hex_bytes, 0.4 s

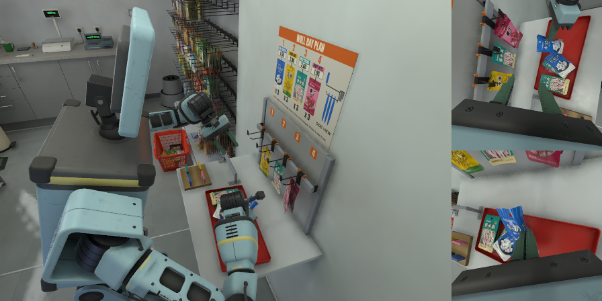R 80 752 606, 28 83 48, 61 24 -75, 2. L 13 563 783, 54 81 -21, -84 51 -18, 50. Base. Camera 1674, 0 59 80, 100 0 0

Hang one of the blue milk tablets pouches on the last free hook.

96B5C971F9FED5C62FFED8008008008008008008C4800800800
